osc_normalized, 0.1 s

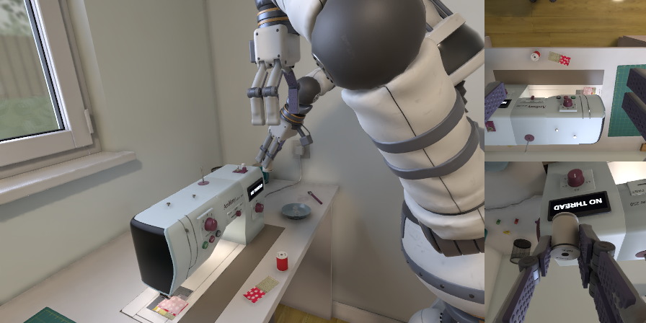R 439 -64 268, 56 -12 -82, 21 98 1, 28. L 285 192 421, 0 0 -100, 0 100 0, 120. Camera 100 650 489, 49 -82 -28, -87 -49 -9

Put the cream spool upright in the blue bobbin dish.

[-0.031, -0.085, -0.104, 0.004, -0.005, -0.113, 0.62, 0.000, 0.000, 0.000, 0.000, 0.000, 0.000, -1.00]
